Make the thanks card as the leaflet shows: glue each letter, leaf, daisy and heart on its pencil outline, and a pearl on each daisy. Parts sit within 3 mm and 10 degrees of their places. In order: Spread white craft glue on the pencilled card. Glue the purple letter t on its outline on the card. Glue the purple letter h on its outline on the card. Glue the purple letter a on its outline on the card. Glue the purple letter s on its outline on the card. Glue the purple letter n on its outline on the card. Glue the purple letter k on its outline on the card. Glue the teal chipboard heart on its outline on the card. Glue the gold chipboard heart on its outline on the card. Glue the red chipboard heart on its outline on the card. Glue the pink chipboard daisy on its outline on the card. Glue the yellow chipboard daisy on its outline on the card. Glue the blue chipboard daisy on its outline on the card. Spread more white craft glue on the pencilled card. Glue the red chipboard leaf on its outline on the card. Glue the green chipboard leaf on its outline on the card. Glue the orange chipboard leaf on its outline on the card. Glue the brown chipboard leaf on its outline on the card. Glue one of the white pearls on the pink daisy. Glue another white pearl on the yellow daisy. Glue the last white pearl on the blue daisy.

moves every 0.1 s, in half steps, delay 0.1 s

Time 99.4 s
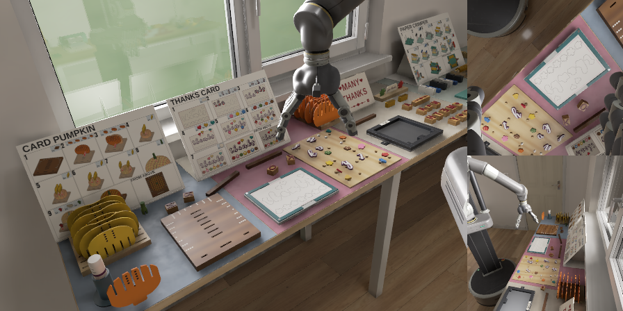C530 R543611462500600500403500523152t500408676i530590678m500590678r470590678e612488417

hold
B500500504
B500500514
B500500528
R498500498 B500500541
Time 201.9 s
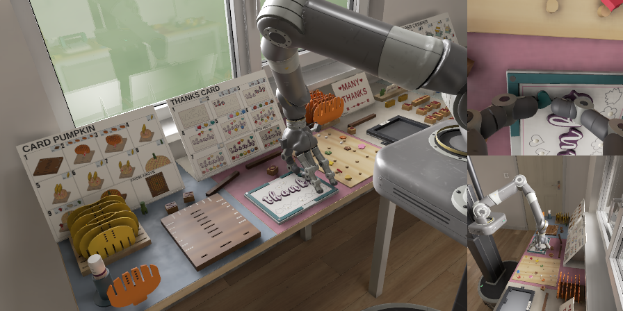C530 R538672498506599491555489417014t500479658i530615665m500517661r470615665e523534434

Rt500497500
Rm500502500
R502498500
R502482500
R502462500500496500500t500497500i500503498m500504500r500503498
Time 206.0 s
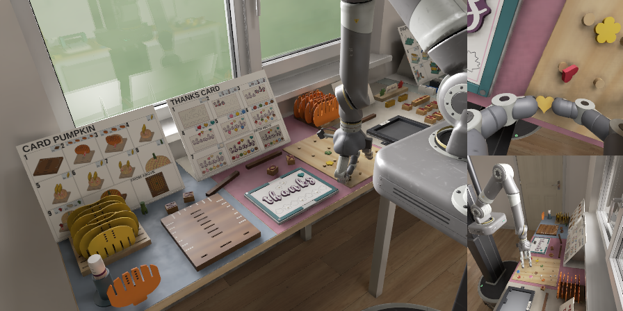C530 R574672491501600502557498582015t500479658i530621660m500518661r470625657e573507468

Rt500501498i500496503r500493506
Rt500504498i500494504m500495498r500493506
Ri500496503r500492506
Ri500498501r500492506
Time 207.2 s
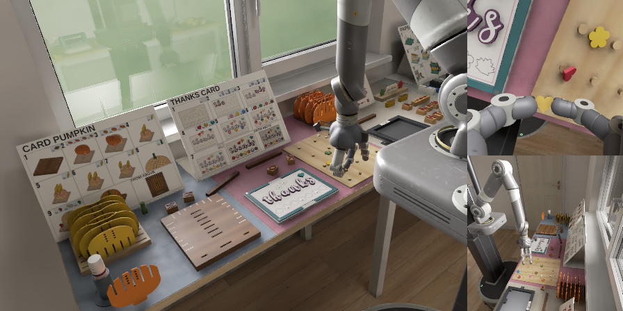C530 R569665491501600502562498578015t500479658i530610669m500517660r470603672e569502461

R385490503502538498500i500502498m500496498r500501500e427512447
R377498502502542498500e421524448
R373500500502544498500e416532442
R381506499502540498500e418542446
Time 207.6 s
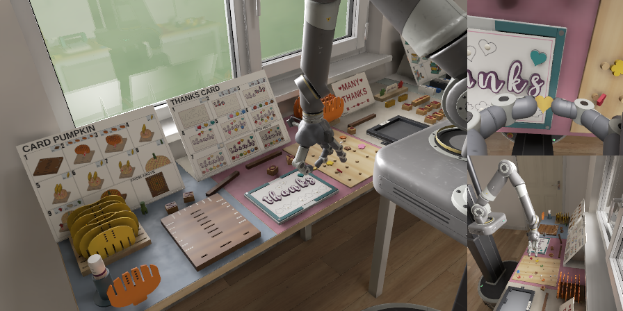C530 R544662491503600502583496556015t500479658i530609670m500517660r470604672e554504448

R395516499502536498500e426548455
R426528501502526500500e447546477
R460536501502512500500
R486528500i500506495r500501499
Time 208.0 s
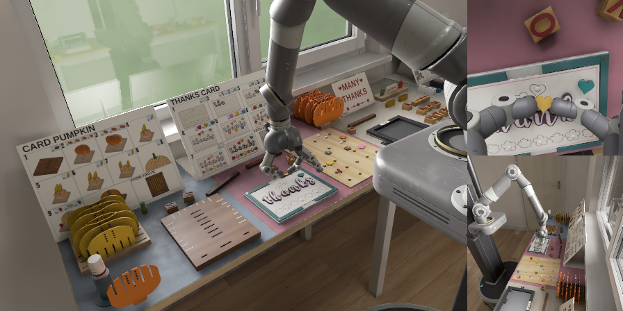C530 R525666491506600502593494536015t500479658i530607671m500517660r470604672e537514438

R496510501500502502500
hold
hold
hold
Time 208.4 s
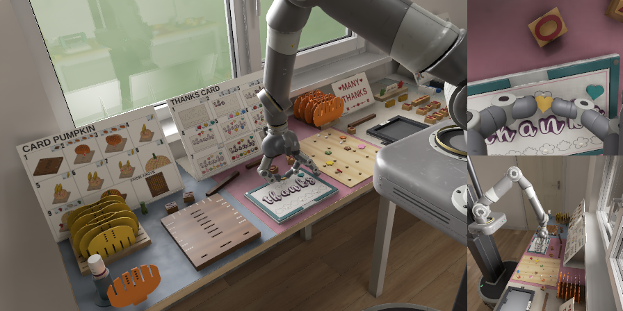C530 R523669491506600502594494533015t500479658i530607671m500517660r470605671e535517439

hold
R502508500500498500500i500507495
R500516500500496500500t500502499r500502499
R500516500i500508494m500497499r500503498
R500514500i500507494r500505497
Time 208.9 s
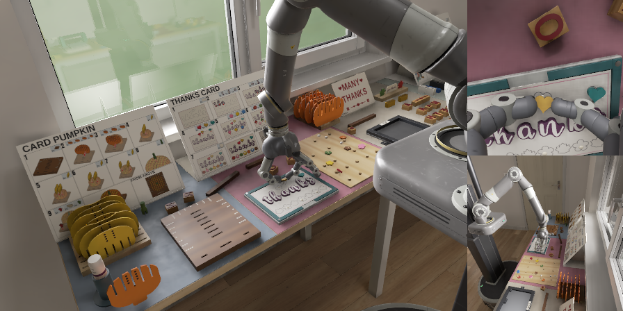C530 R523671491506600502594494535015t500479658i530609670m500517660r470605671e535518440

Ri500507495r500505497
Ri500507494m500498499r500505497
Ri500507494r500504497
Rt500501499i500505496r500504498
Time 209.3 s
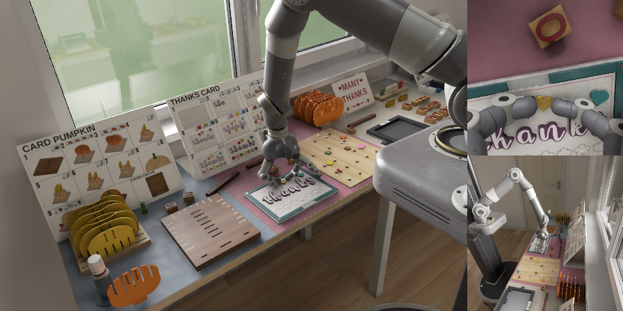C530 R523672491506600502593494535015t500479658i530613666m500517660r470611668e534519440

Rr500502499
Rt500501500i500502499m500499500r500499501
Rt500499500i500499500m500501500
Rt500498500i500499501m500503500r500498501
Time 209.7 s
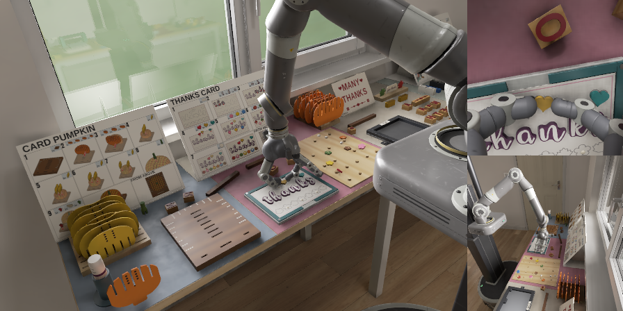C530 R523672491506600502593494535016t500478657i530615665m500517660r470614666e535519441

hold
Ri500497502
R500498500i500499501
R500484500t500498501r500499501
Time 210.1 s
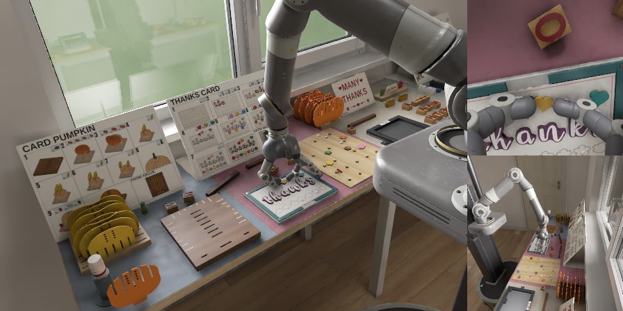C530 R523673491506600502593494535019t500477657i530614666m500520660r470612667e535519441

R504466501500498500500t500504501i500513490m500496500r500512490
R527456505500488502500t500505501m500495500r500513490
R558456511500476502500m500495500
R589470519498464500500t500505500m500495500
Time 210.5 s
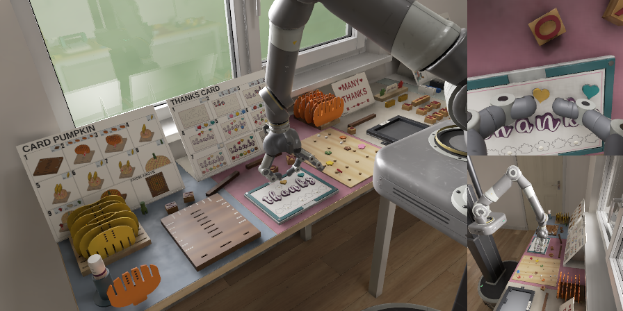C530 R525666491505600503592494539016t500479658i530620661m500518660r470620661e538514440

R610486522498454500500t500504500m500495500
R614496524498452502500t500504500m500495500
R612498522498454502500t500504499m500495500
R605500521498456500500t500504499m500495500
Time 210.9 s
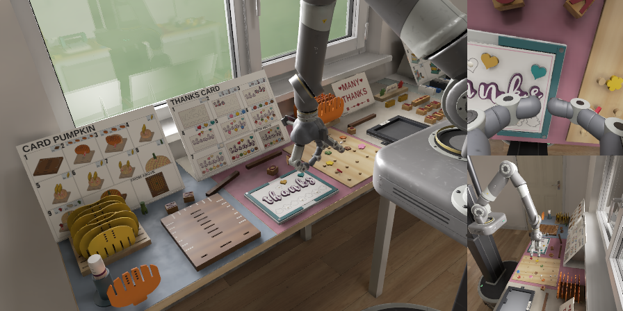C530 R547662496503600503575496566005t500483659i530623658m500512660r470625657e555505451

R597502520498460500500t500505499m500496500
R576510514498470500500
R552516512498480500500t500504500
R527512505500488498500t500500499i500501499m500497498r500499501
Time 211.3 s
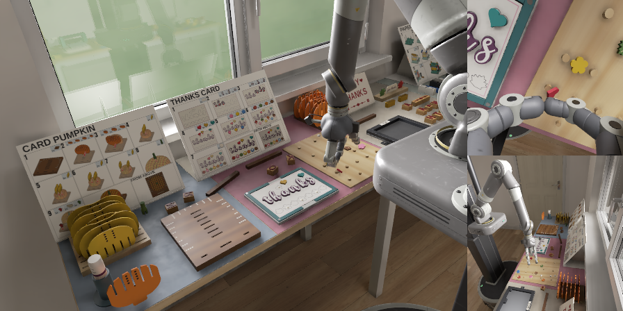C530 R567663500501600503553497584000t500487658i530623658m500508660r470625657e572502462

R508504501t500500499i500499501r500497502
Rt500500499i500498502r500496503
Rm500497499r500497503
Ri500498501r500495504
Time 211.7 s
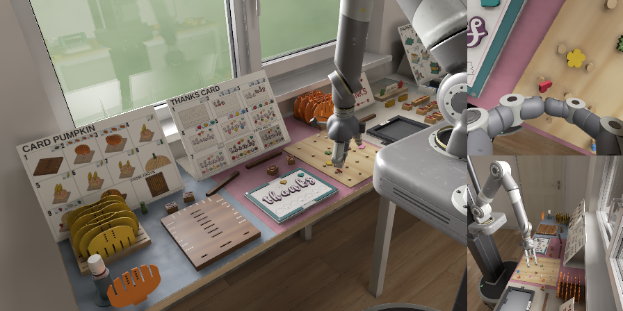C530 R572665501502600503547497588000t500487658i530622659m500508660r470622659e575503465

R491502505i500498501
R479506513498502500500
R475518513i500497502
R479530513i500497503
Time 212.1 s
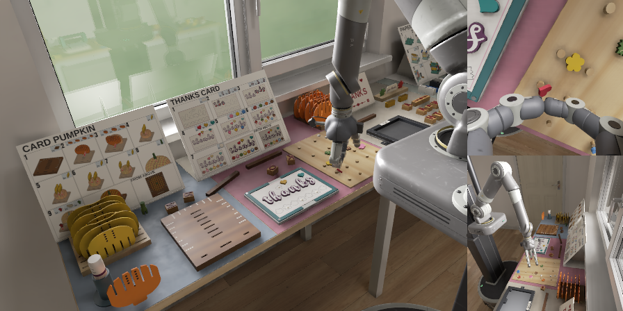C530 R570665502502600502547497588000t500487658i530620661m500507660r470617663e573504465

R487532508
R496526502
R506514497
R511504493i500501499
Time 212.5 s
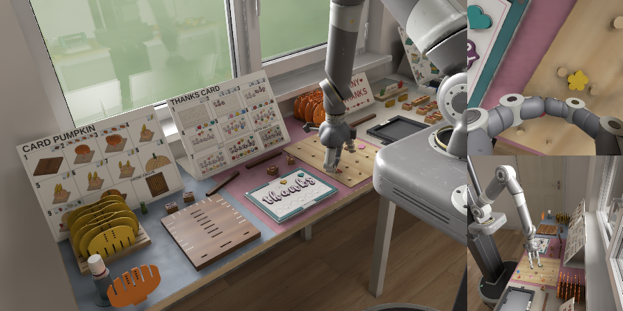C530 R566672504502600502548498588000t500487658i530617663m500507660r470617663e570510469

R515500492
R515500492
R511500495i500499500
hold
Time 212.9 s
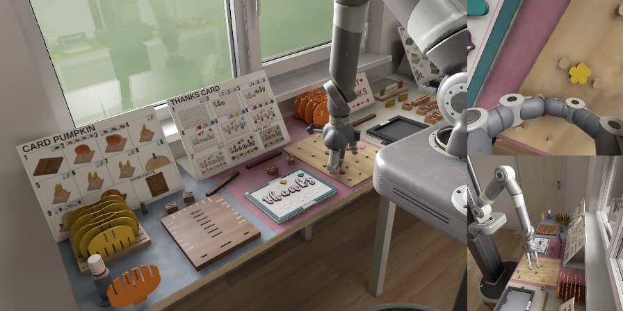C530 R569672502502600502548497588000t500487658i530618663m500507660r470617663e572509470

R500500500i500499501
hold
R500498500
R500486500
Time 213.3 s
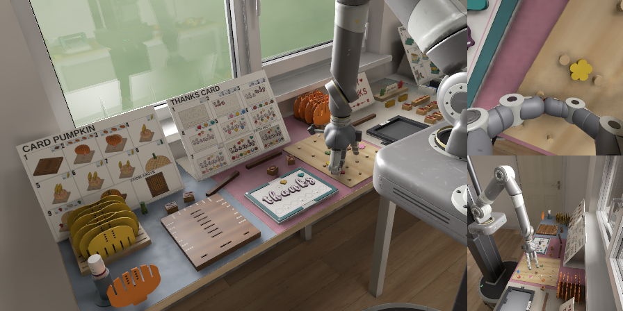C530 R570672502502600502548498588000t500487658i530617663m500507660r470617663e573509470

R500470500
R508466499502492500500t500499500i500501499m500500499r500501499
R516472496504484499500t500494500i500505496m500507500r500504497
R514484496504488498500t500490501i500508494m500512500r500507494
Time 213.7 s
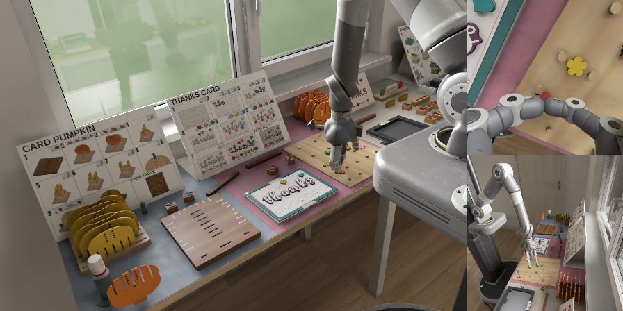C530 R570667502502600503545497589000t500487658i530617664m500507660r470617663e574505467

Rt500491500i500507494m500512500r500507494
Rm500509500
R500500500500500500500
Ri500502498m500502500
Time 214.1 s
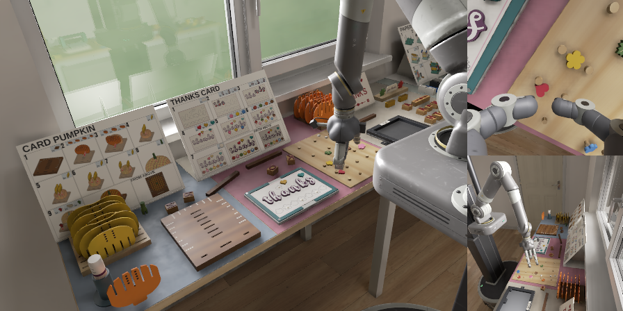C530 R572665501502600505540495591016t500479658i530623658m500518660r470623658e574503465

R500500500t500499500i500503497
R500506500500492500500t500498500m500502500
R498512500500482500500
R498524500500482500500
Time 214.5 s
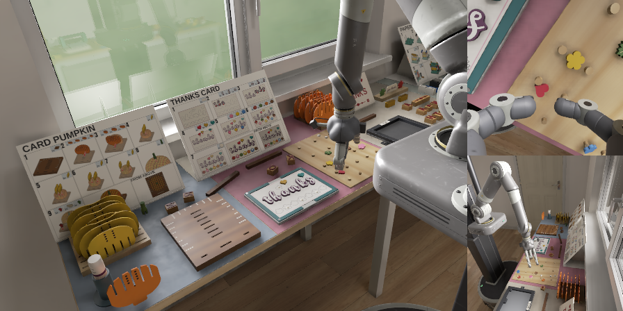C530 R572665501502600505540495592020t500477658i530622659m500521660r470624657e575503465

R498536500500488500500
R500536500500494500500
R500526500
R500512500502500502500
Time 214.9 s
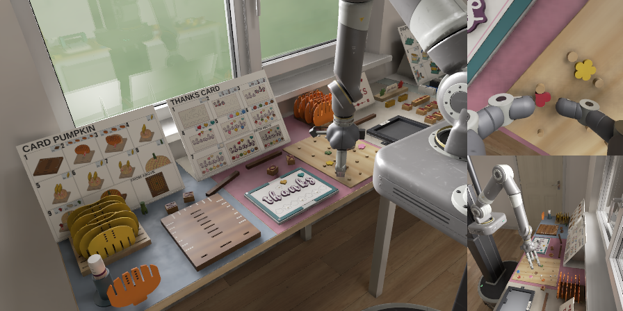C530 R572671501502600505529495596023t500476658i530622659m500523660r470625657e575508471

hold
hold
R500500500t500503500i500502498m500497500
Rt500506500m500495500
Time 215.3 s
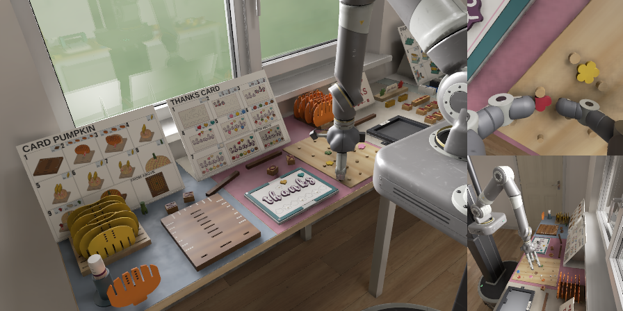C530 R572674501501600506529494596024t500476658i530622659m500523660r470625657e575509472

Rm500495500
Ri500503497m500495500
Rt500503500m500495500
Rm500495500
Rt500499499i500503497m500498498r500499501
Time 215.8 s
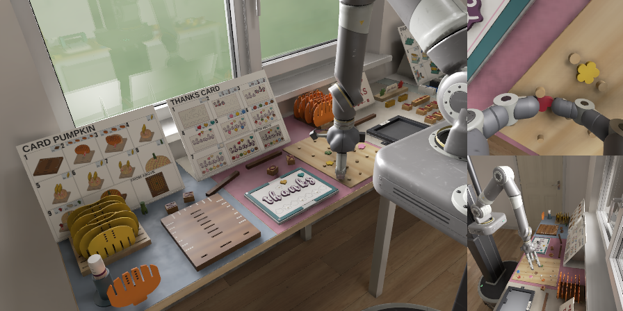C530 R572674501501600506529494596013t500481658i530621660m500517661r470625657e575509472

Rt500501498i500499500m500496497r500495505
Ri500496503r500493506
Rt500503498i500495504m500495498r500493506
Ri500496503r500492506
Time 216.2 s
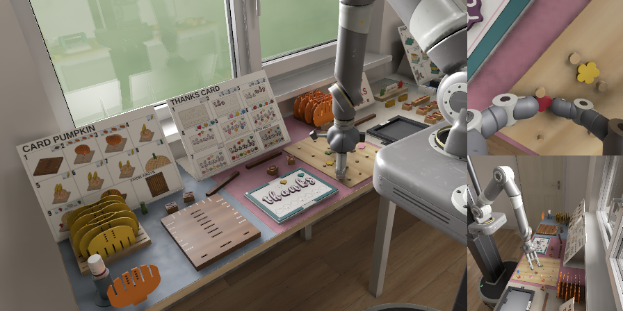C530 R572674501501600506529494596013t500480657i530615665m500516660r470620661e575509472

Rr500492506
Ri500499500r500492506
Rt500503499r500492505
R500490500
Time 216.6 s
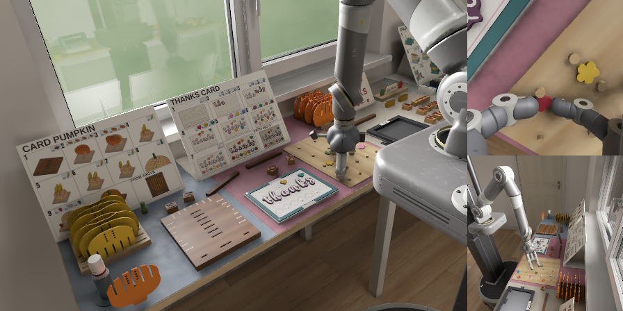C530 R572674501501600506529494596013t500480657i530609669m500516660r470611668e575509472

R500474498i500503498r500496502
R492456497500490500500m500496498r500495502
R479440495498478500500i500506496
R456448487498456498500r500498501
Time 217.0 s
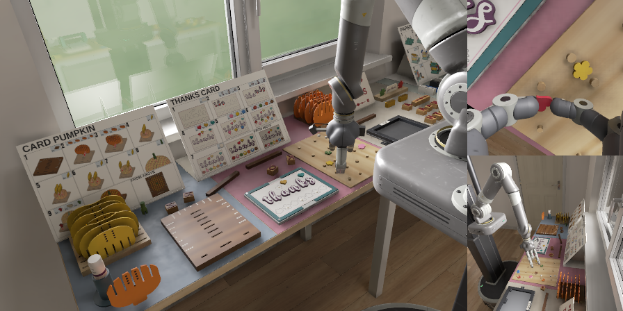C530 R570667501501600506523494597012t500480658i530609670m500516660r470604671e576505468

R435466480500432498500
R422486476500418500500
R420496474498416500500
R420500474498416500500i500502499r500501500
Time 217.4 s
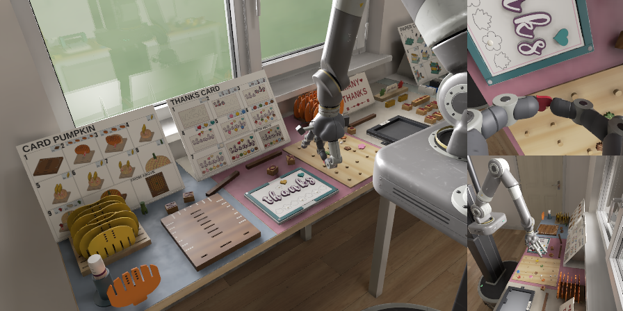C530 R556660497498600505471494596012t500480658i530612668m500516660r470604672e574499460

R418500474500416500500
R418500476500416500500
R418500474498416500500
R420500476498418500500
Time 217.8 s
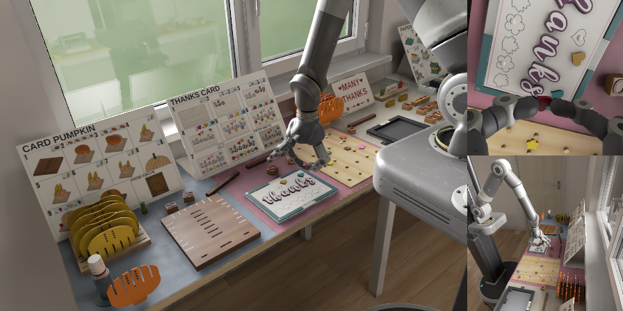C530 R538660491496600503419495558012t500480658i530613667m500516660r470605671e571501460

R422502476500420500500
R431518479500428500500
R443536483500442500500
R464544490500464502500
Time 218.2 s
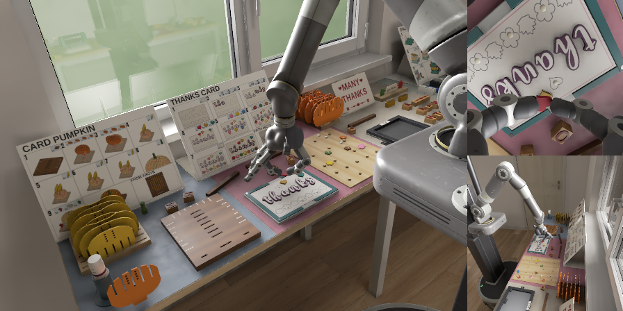C530 R523662486496600500400496509012t500480658i530613667m500516660r470605671e566506463

R485540494500486502500
R498524498
R502508500500500500500
hold
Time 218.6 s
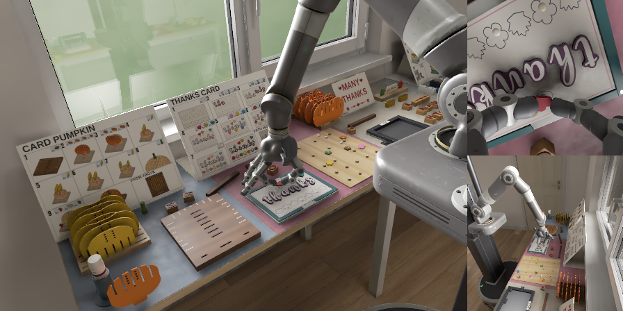C530 R518670485496600500400496492012t500480658i530613667m500516660r470605672e561512466

hold
R498504498500502502500
R496510499t500502499m500497499r500501499
R498512498r500503498
R500510500i500501499m500498499r500505497
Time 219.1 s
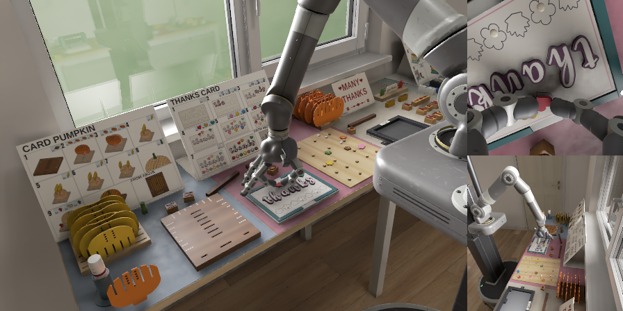C530 R518671485495600500400495492012t500480658i530613667m500516660r470605671e561513466

R500506500i500502498r500505497
Rr500505497
Ri500501499r500504497
Rm500498500r500504497
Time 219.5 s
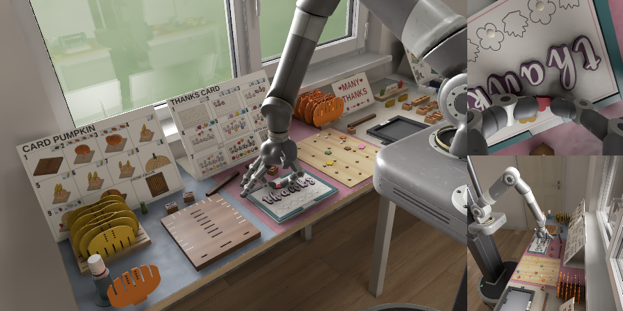C530 R518672485495600500400495492012t500480658i530614665m500516660r470610668e560514467

Rt500501500m500499500r500502498
Rr500499501
Rt500499500m500501500
Rt500498500m500502500r500498502
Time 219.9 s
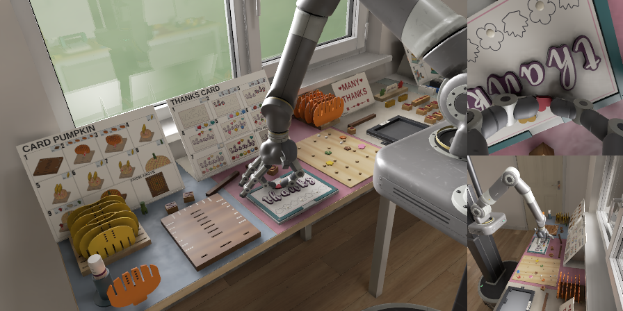C530 R518672485495600500400495492013t500480658i530615665m500516660r470613666e560514467

Rt500497500m500503500
Rt500498500i500501500
R500498500t500499500i500504497r500504497
R502484500
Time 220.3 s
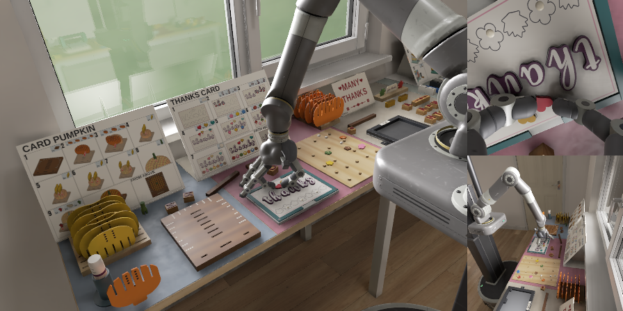C530 R518672485495600500400495492017t500478658i530616665m500519660r470611668e560514467

R504466501t500497500i500504496m500504500r500507494
R521450509500508502500t500496500i500505496m500505500r500508494
R545448518502518502500t500496500i500505496r500508494
R574460529504530501500i500504496r500506495
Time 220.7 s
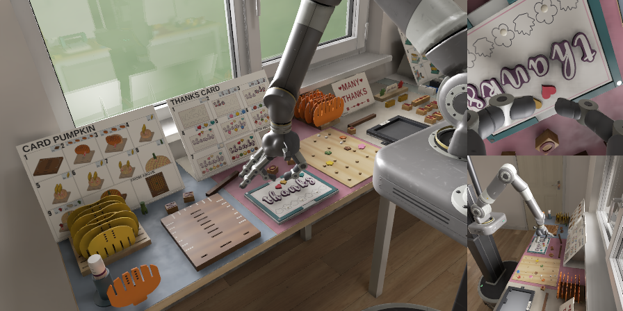C530 R520666485495600500400495495022t500477657i530620661m500522660r470618663e564509465

R599478536504538501500i500502498r500503497
R611490536504542503500
R616498538506544503500r500505496
R612500542506544501500r500503497
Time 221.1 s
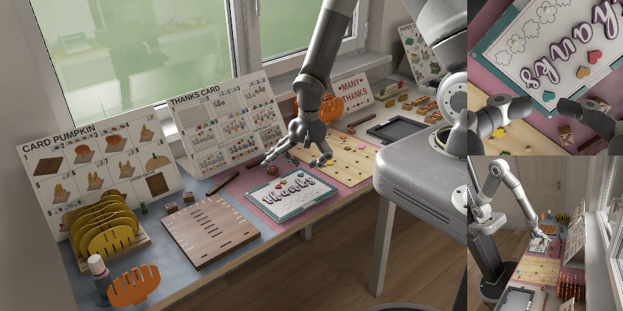C530 R543660494493600506404492526026t500474657i530624657m500524660r470621661e575501463

R609500547506544499500r500504496
R604500557506544499500r500501499
R599500566508546499500r500501499
R591500577508546497500
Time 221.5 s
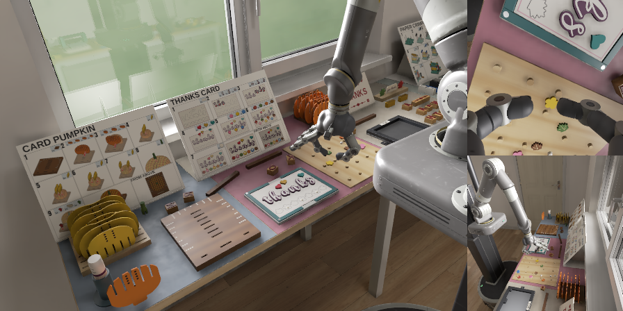C530 R564660503495599512416489553027t500474657i530624657m500524660r470624657e585499464

R583500582508544497500
R580500589508542497500
R576500589506542497500
R569504582506540497500
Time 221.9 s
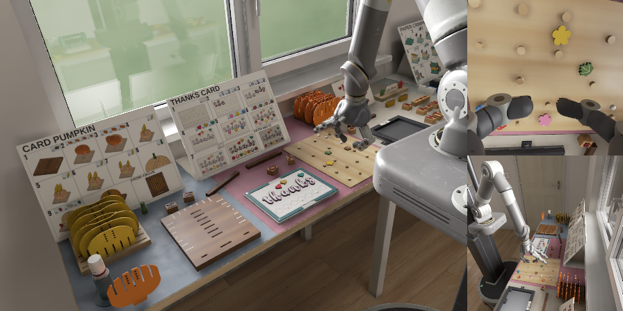C530 R586660524503598518442487580027t500474658i530624657m500524660r470624657e590501469

R561508569505534495500
R546516546505524495500
R530522526504514498500
R514516512
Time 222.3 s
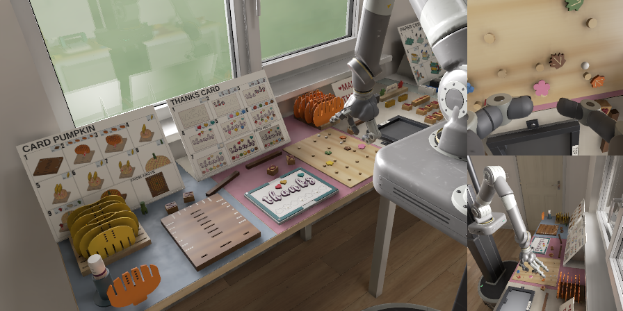C530 R598663537509598520461485591027t500474658i530624657m500524660r470624657e591507476

R502506504502502500500
hold
hold
R498510500498500498500
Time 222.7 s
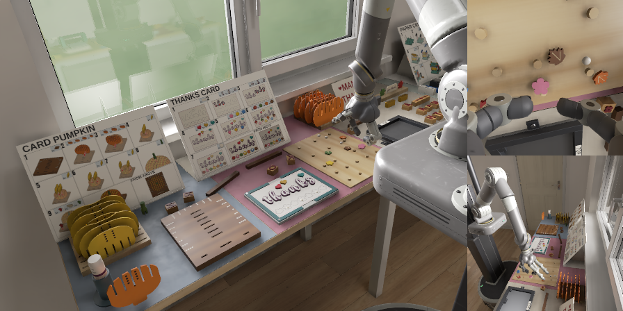C530 R599664538510597520463485592027t500474658i530624657m500524660r470624657e591509477

R498522500494500499500
R498532500
R500534500
R500528498
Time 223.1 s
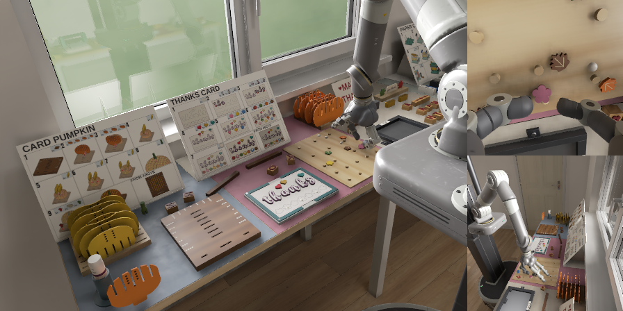C530 R599669538510598517463488592027t500474658i530624657m500524660r470624657e590513480

R498520498
R500510500
hold
hold
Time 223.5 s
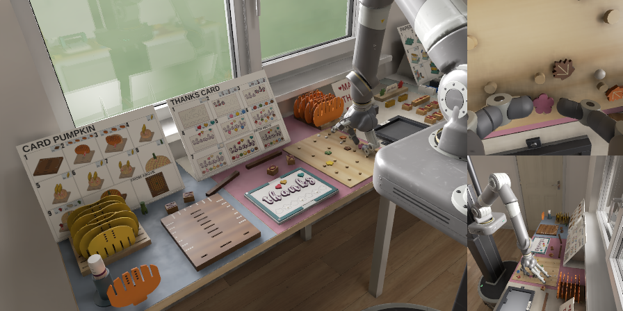C530 R599673538510598517463487592027t500474658i530624657m500524660r470624657e589516483

Rt500504501m500495500
Rt500505501
Rt500505500m500495500
Rt500504500m500495500
Rt500499500m500499500
